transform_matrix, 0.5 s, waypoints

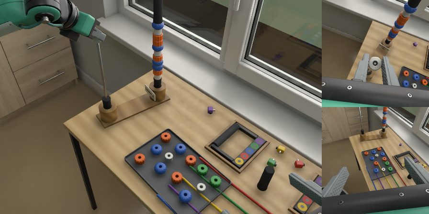R 434 -220 393, 43 79 -44, 90 -40 16, 110. L 619 370 340, 66 8 -74, 13 -99 1, 25. Base. Camera 160 -249 817, 54 45 -71, 65 -76 1
right matrix: 0.052 0.903 0.426 0.434 0.466 -0.399 0.790 -0.220 0.883 0.157 -0.442 0.393; gripper: 0.110
left matrix: 0.738 0.127 0.663 0.619 0.101 -0.992 0.077 0.370 0.668 0.010 -0.744 0.340; gripper: 0.025
base: 0.000 0.000 0.000

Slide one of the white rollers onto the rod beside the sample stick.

right matrix: 0.053 0.904 0.425 0.434 0.467 -0.399 0.789 -0.220 0.883 0.156 -0.443 0.393
left matrix: 0.738 0.127 0.663 0.619 0.101 -0.992 0.077 0.371 0.667 0.010 -0.745 0.206; gripper: 0.000
